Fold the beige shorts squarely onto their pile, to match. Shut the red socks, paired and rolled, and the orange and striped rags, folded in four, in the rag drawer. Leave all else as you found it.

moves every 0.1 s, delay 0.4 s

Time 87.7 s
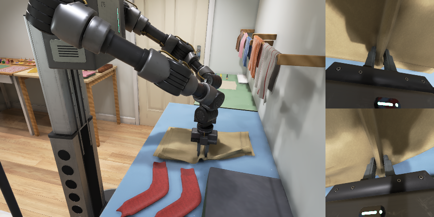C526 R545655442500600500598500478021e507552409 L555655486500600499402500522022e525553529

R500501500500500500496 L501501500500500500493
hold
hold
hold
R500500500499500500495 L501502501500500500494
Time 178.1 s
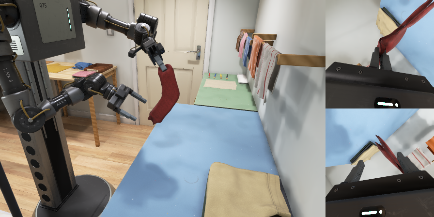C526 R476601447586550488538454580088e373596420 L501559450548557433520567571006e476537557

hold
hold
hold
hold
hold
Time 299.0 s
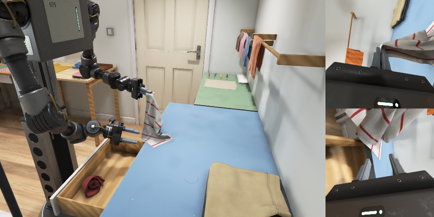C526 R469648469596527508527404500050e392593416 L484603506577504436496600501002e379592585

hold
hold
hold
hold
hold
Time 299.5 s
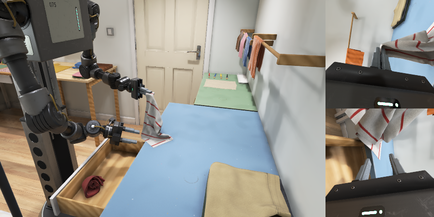C526 R469648469596527508528404500050e392593416 L484603506577503436497600500002e379592585

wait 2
R499499504504501501500 L499496500
R497498508508503502500 L499492501500500498500
R495497512511504502500 L499488502
R494497514513505502500 L499486502499500497500
R494497516515506503500 L499485502499500497500
R493497518516506503500 L499485502499500497500
R493497518517506503500 L500487502499500497500
R493497518517506503500 L500489501499500497500
R493497517516506503500 L500493501
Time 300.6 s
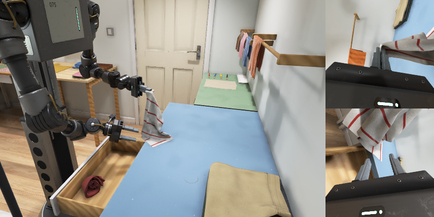C526 R467647474595529507530406482050e390594420 L484598506577500436500600500002e378592586

R494497516514505503500
R495497513513504503500e498501508
R496497511511503502500
R498498506506502501500 L500500499
R499500502
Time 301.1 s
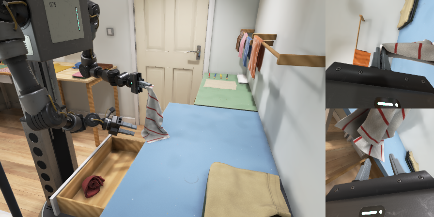C526 R464646482594532506532416456050e386596425 L484593507577497436503600499002e378591587

hold
R499500500500500500500
hold
R500500500
hold
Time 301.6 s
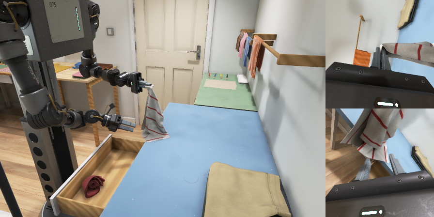C526 R462645486594534506532424443050e385596428 L484593507577497436503600499002e378591587

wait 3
R498499498504502500500 L498499496
R495498496508504500497 L496499491500499500500
R492497495512506501500 L494498486
R491496494514507501500e481504497 L493498483500499500500
R491495493516508500500e479504497 L493498482500498500500
R490495492517508500500e477504497 L493498481
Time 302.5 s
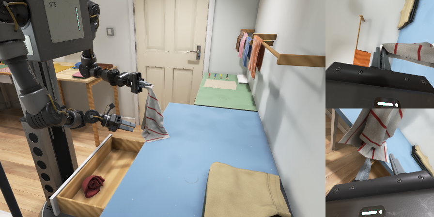C526 R462645486594534506531426440050e385596428 L483593506577497436503600499002e378591587

R490495492517508500500 L492498480500498500500
R489495492517508500497 L492498479
R490496492516508500500e482502498 L492498480500498500500
R491496493516508500500 L492498481
R492497495514507500500 L492498482500498500500
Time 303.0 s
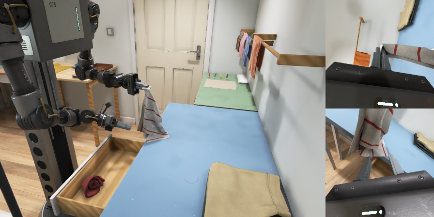C526 R457642482594534503522447418047e375598426 L480592496579497438503600499002e374593576

R493497496511505500500 L493498483
R496498497506503500500e491500499 L495498485
Re494500500 L496499488500499500500
L497499493
hold
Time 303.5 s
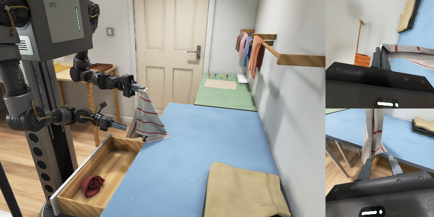C526 R453641479594534500512468406044e368598425 L476591488580497440503600499002e370594568

hold
hold
hold
hold
hold
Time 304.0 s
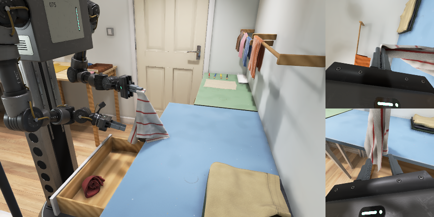C526 R452640478594534500510471405044e366599425 L475591484581497441503600499002e368594563

hold
hold
hold
hold
hold
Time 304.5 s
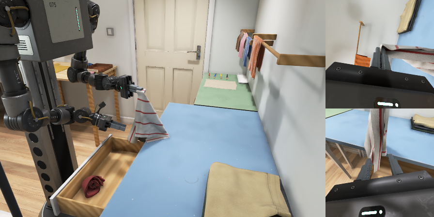C526 R452640479594534500510471405044e366599425 L475591484581497441503600499002e368594563

hold
hold
hold
hold
hold
R500501490502503500500
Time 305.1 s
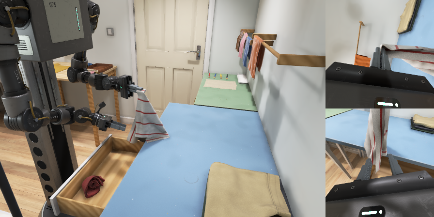C526 R452640479594534500510471405044e366599425 L475591484581497441503600499002e368594563

R501502481504507499500e490500500
R503504478505509498500e486501505
R504505483504509498500
R508505488503507499500 L500500500
R512506492503505500500
R514506494503504500500
R512506496502503500500
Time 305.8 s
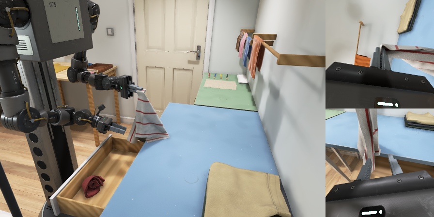C526 R453642471594533492500477403044e362599426 L475591484581497441503600499002e368594563

R508503498501503500500
R504501501
R503501505500501500500
R503501507500501500500
R504501510
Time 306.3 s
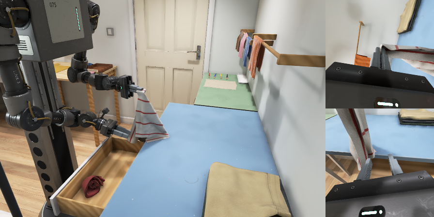C526 R458644468594533487493480402044e365599429 L475591484581497441503600499002e368594563

R504500512500501500500
R505500514500502500500
R504500515
R503500510
R501500504
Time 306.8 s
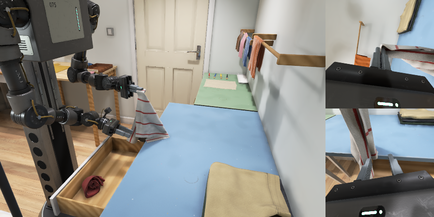C526 R460645472593533485491481402044e366599434 L475591484581497441503600499002e368594563

hold
hold
hold
hold
hold
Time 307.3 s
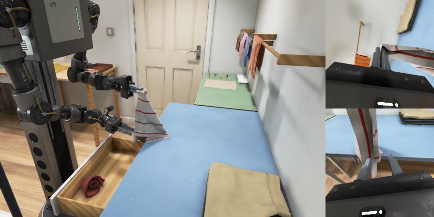C526 R462645476593533483489480403044e368598441 L475591484581497441503600499002e368594563

hold
hold
R504501499
R508501498500500499500
R510501497
R510501497500500499500
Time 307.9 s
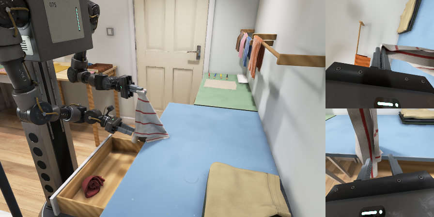C526 R462645476593533483489480402044e368598441 L475591484581497441503600499002e368594563

R510502497500500499500
R510502498500500498500
R510502498
R509502497500500499500
R506501498
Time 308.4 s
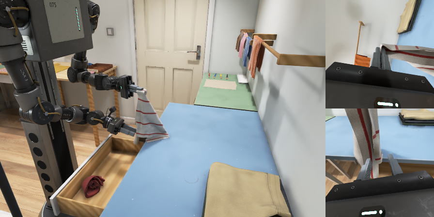C526 R466645475593531483489480403044e370598441 L475591484581497441503600499002e368594563

hold
hold
hold
hold
hold
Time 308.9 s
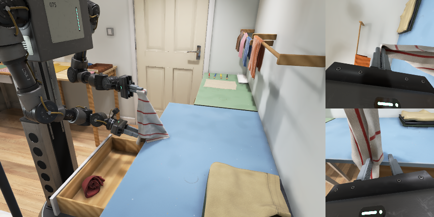C526 R470646474594530483489481403044e373598442 L475591484581497441503600499002e368594563

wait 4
R500500497499501500500 L499500497
R500500494499503500500 L498501493
R501500491500505500500 L497502490500499499500
R501500489500506500503 L496502488
R501500488500506500500 L495502487500499500500
R500500488500506500500e504499503 L495501487500499500500
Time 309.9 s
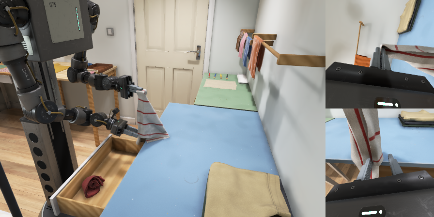C526 R470646473594529481487480403044e373598442 L475591483581497441503600499002e368594562

R500500488500506500500 L495502487500498500500
R500499488500506500500 L496502487
R500500490500505500500 L496502489
R500500492500504500500 L497501492
R500500496 L498500495
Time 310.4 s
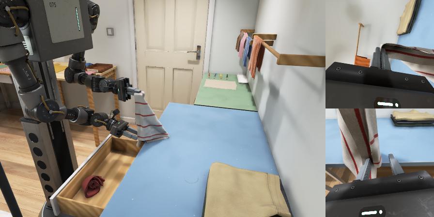C526 R470646467592529472477480405047e374597444 L472592476582497443503600499002e366593556

R500500499500501500500
hold
hold
hold
hold
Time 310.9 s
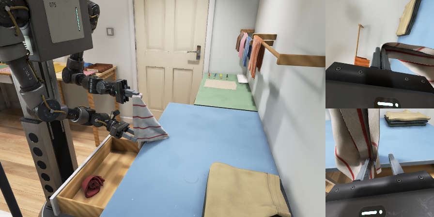C526 R470646464590529467472480406047e375597445 L471592473583497444503600499002e365593552

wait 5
R503500499
R506500499
R508500499
R507501499500500500487
R505500501
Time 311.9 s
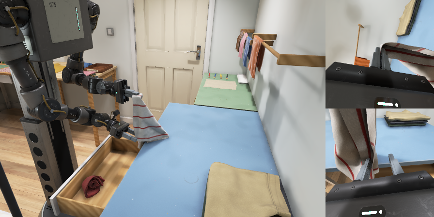C526 R470646464590529467472480406047e375597446 L471592473583497444503600499002e365593552

R502499503e507499501
R501499503e509499498
Re510499496
R500500500500500500488e509499495
R499500501
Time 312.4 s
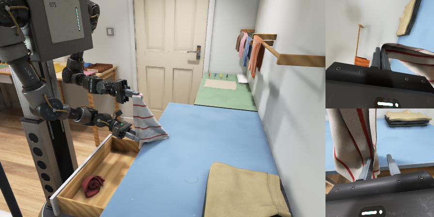C526 R473646464590529467472480406034e377597447 L471592473583497444503600499002e365593552

R499500503500500500489
R498499504
R497499503500500500495
R497499502500500500494
R497499501e493501503
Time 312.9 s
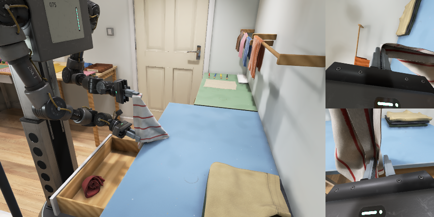C526 R473646465590529467472480406011e381596446 L471592473583497444503600499002e365593552

hold
hold
hold
hold
hold
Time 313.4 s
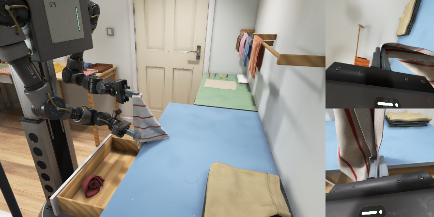C526 R472646466590529467472480406002e379596447 L471592473583497444503600499002e365593552

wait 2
R502496497497499500500 L501497504500499500500
R505491492493499500500e500501496 L503494507500498499500
R507488488489499500500e499501495 L504492509500498499500
R508486487488498500500e498501495 L504492510500498499500
R509484487486498500500e498501492 L504492511500498499500
R510482486486498500500e498501491 L505491512500498499500
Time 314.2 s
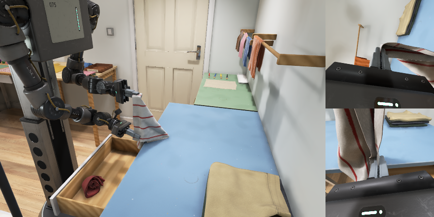C526 R472645466590529467472479406002e379596446 L471592473583497444503600499002e365593552

R510480486485497500500e498502490 L506492512500497499500
R510478485484497500500e498501489 L506491513499497499500
R511476484483497500500e499501487 L506492513499497498500
R512474484483498500500e503501485 L506492512500497498500
R512472485482497500500e502501484 L507492512500497498500
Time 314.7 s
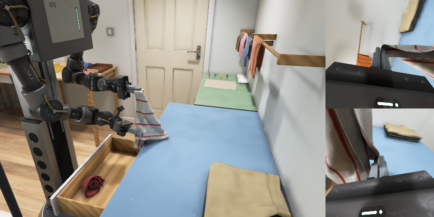C526 R477637459591521464476458413002e378597442 L474588479585496447505600500002e364592554

R513471485482497500500e503500483 L508493512500497499500
R512470485482497500500 L508494512500497499500
R512469487482497500500 L508494510500497499500
R512469488483497500500e504499482 L508494509500497498500
R513467488483497499500e503498483 L508495509500496498500
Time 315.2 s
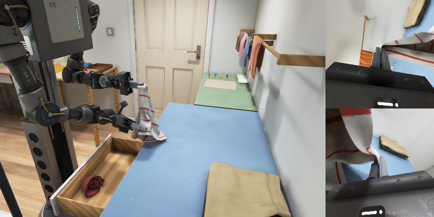C526 R482626452593512464480436426002e379598436 L476584485587494451507600499002e364593555

R512467489483497499500 L508496508
R511467490483497500500 L508496507500497499500
R511468491484498500500 L509496505500497499500
R511468492485498500500 L509496504500496499500
R511469493486498500500 L508496504500497498500
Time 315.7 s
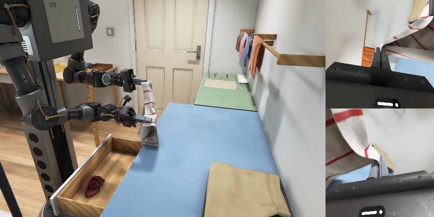C526 R488611445594502467483417448002e381597427 L480581490589492456509600500002e366593555

R511470494486497500500 L508495504500497498500
R510471495487497500500 L508495503500497499500
R509473496488498500500e514493483 L508496502500497499500
R508475497490498499500 L507496501500498499500
R508476497491498499500 L507495500500498499500
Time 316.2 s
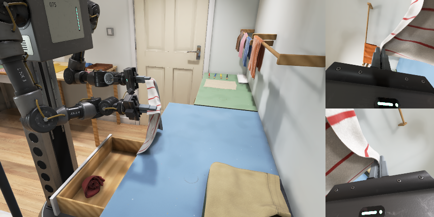C526 R494593441596493472485405474002e387594415 L485579493591490461511599500002e368594552

R508479497492499500500 L507495500500498499500e508502499
R507481498493499500500 L506495500500498499500e510503502
R506484499495499500500 L505495501500498499500e508502501
R505487499496499500500 L504495500500498499500
R503492499 L503496500
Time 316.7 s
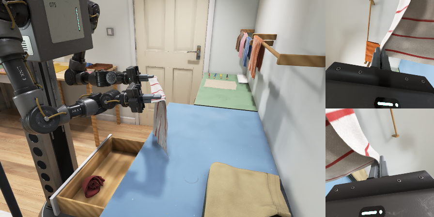C526 R498582439597488477486402490002e392591409 L489577493593488465513599501002e370594549

hold
R500499500
hold
hold
hold
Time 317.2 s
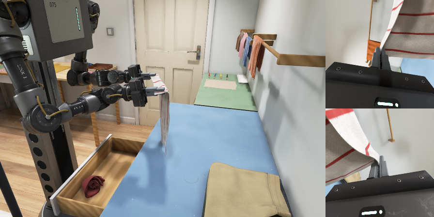C526 R501574438597487480486401498002e395589406 L491575493594487467514599501002e373595549

hold
hold
hold
hold
hold
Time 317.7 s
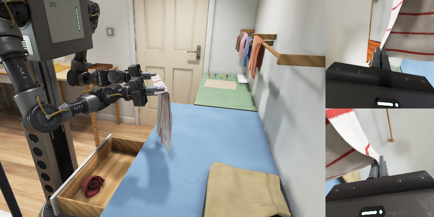C526 R501574438597487480486401498002e395589406 L491575493594487468514599501002e373595549

hold
hold
hold
hold
hold
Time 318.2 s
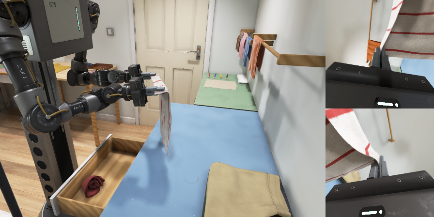C526 R501574438597487480486401498002e395589406 L491575493594487467514599501002e373595549

hold
hold
hold
hold
hold
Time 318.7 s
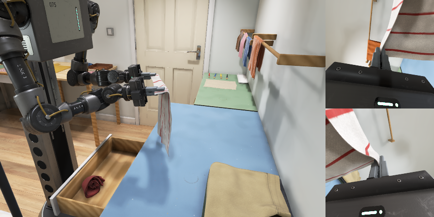C526 R501574438597487480486401498002e395589406 L491575493594487467514599501002e373595549

hold
hold
hold
hold
hold
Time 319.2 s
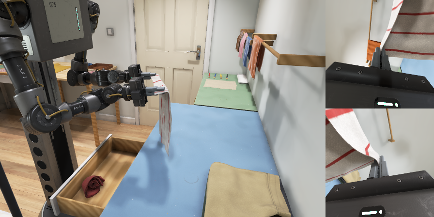C526 R501574438597487480486401498002e395589406 L491575493594487467514599501002e373595549

hold
hold
hold
hold
R504505500500500502500 L503505501500500502500
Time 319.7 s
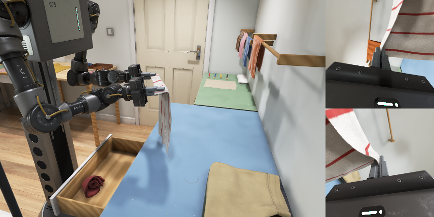C526 R501574438597487480486401498002e395589406 L491575493594487467514599501002e373595549

R508511500499500504500 L507510501500500504500
R511515500499500505500 L511514502500500505500
R512516501499500505500 L512515502500500505500
R512516501500500505500 L512515502499500505500
R512516501500500505500 L513515502499500505500
R514516501500500506500 L514516502499500506500
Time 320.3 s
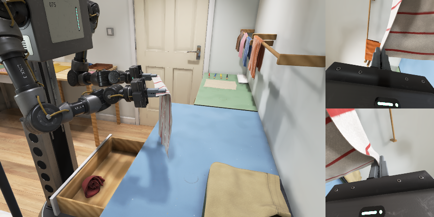C526 R503577438597490480489401499002e396589406 L493577494594490468511599501002e374595549

R516517501499500507500 L515516502500500507500
R517518501499500507500 L517518502500500507500
R518519502499500507500 L519519502500500507500
R519520502499500508500 L519518502499500507500
R520520502499500508500 L519518502499500508500
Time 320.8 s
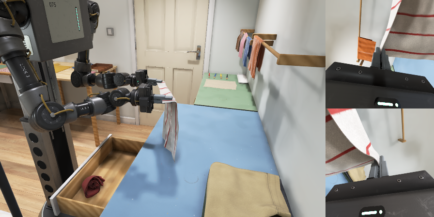C526 R511586439598499480499400500002e400588409 L500586495595500468500600500002e381597548

R520520502500500508500e515494506 L520518502499500507500
R519519503500500507500 L520519502500500507500
R519519502499500507500 L520519503500500508500
R519519502499500507500 L519518502499500508500
R518519502499500507500 L518517501499500507500
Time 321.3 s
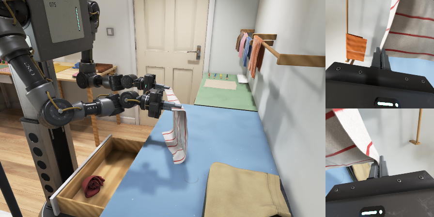C526 R520596440597511479512401501002e406586413 L510595496594510467489599499002e389598548

R517518502500500507500 L517517502499500507500
R516517502500500507500 L517517502500500507500
R516517502500500507500 L516517502500500507500
R516517502499500507500 L517516502500500507500
R516518501499500508500 L516516502499500507500
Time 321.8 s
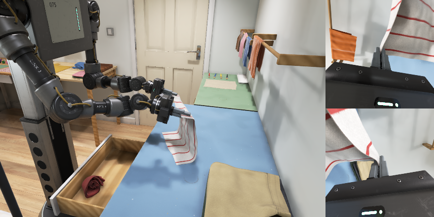C526 R530605441595522479523403502002e413583418 L519604497592521467477597497002e399598548

R515517502499499507500 L516516501499500507500
R515516502500500507500 L516516502499500507500
R515516501500500507500 L516516502500500507500
R516515502500500507500 L515515502500500507500
R515517501499500507500 L515516502499500507500
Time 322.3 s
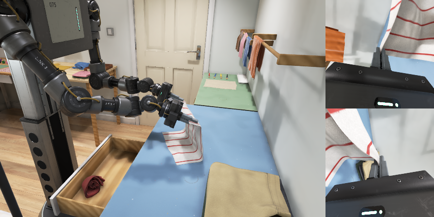C526 R537613441592532478533406503002e418580423 L527612497589530467467594496002e406598548

R513515501499500507500 L514514501499500507500
R508510501 L509509501
hold
hold
hold
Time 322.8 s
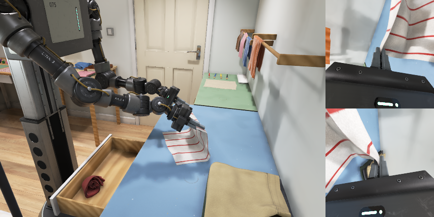C526 R545621442588542478544410504002e427574431 L535620498585540467456590495002e415597547

hold
hold
hold
hold
hold
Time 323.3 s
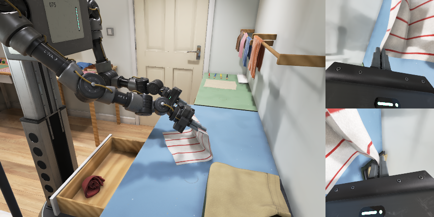C526 R546623442587544478546411505002e430571434 L536621498584542467454589495002e418596547

hold
hold
hold
R497505499500499502500 L495506498500499502500
R493510497500498503500 L489511497500498503500
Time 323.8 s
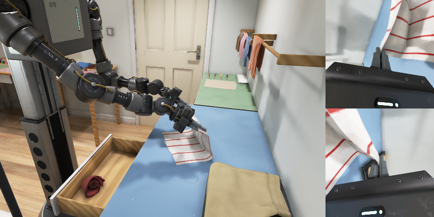C526 R546623442587544478546411505002e430571434 L536621498584542467454589495002e418596547

R490514496500497504500 L485513495500498504500
R490514496499497504500 L485513495499497504500
R490514497499497504500 L485513496499497504500e487501490
R490515497500498504500 L485514497499497504500e487500490
R490515496500498504500 L486514497500498504500e488500492
R490514498500498503500 L485514496500498504500
